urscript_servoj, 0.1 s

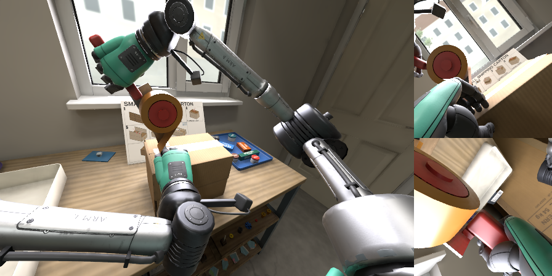R joints 115 39 -66 91 -82 64 73, 625 -40 398, 92 30 -27, -40 72 -57, 0, tips 23 65 106, 21 68 126, 5 31 79, -9 27 73, -17 26 82. L joints 115 4 -101 118 17 -97 106, 472 -154 191, 67 -15 -73, -71 15 -68, 27, tips 15 -26 124, 21 -67 126, 4 -69 126, -12 -68 122, -28 -70 109. Torso joints 162. Base. Head -31 16. Camera 186 -48 451, 74 -49 -45, -50 -86 12
servoj([2.0023, 0.6803, -1.1537, 1.5944, -1.4364, 1.1176, 1.2734]) # right
rq_move(255) # right
set_thumb([0.023, 0.065, 0.106]) # right
set_index([0.021, 0.068, 0.126]) # right
set_middle([0.005, 0.031, 0.079]) # right
set_ring([-0.009, 0.027, 0.073]) # right
set_little([-0.017, 0.026, 0.082]) # right
servoj([2.0015, 0.0618, -1.7702, 2.0542, 0.3034, -1.6968, 1.8560]) # left
rq_move(184) # left
set_thumb([0.015, -0.026, 0.124]) # left
set_index([0.021, -0.067, 0.126]) # left
set_middle([0.004, -0.069, 0.126]) # left
set_ring([-0.012, -0.068, 0.122]) # left
set_little([-0.028, -0.070, 0.109]) # left
set_torso([0.162])
set_base([0.000, 0.000, 0.0000])
set_head([-0.5372, 0.2742])

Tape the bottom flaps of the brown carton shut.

servoj([2.0331, 0.6116, -1.2101, 1.5704, -1.4730, 1.0905, 1.3113]) # right
set_thumb([0.025, 0.078, 0.096]) # right
set_index([0.021, 0.058, 0.123]) # right
set_middle([0.006, 0.031, 0.074]) # right
set_ring([-0.009, 0.028, 0.068]) # right
set_little([-0.013, 0.024, 0.077]) # right
servoj([1.9948, 0.0642, -1.7729, 2.0488, 0.3115, -1.6832, 1.8548]) # left
rq_move(223) # left
set_index([0.021, -0.065, 0.125]) # left
set_middle([0.005, -0.059, 0.123]) # left
set_ring([-0.012, -0.069, 0.122]) # left
set_little([-0.028, -0.069, 0.109]) # left
set_base([0.000, 0.000, 0.0001])
